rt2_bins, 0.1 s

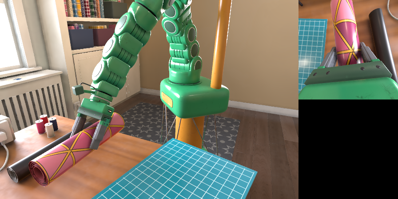R 583 426 92, 46 38 -80, 70 -71 7, 71. Camera 533 965 409, -26 -90 -35, -96 28 -2

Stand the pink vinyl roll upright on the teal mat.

0 128 128 129 128 128 128 89
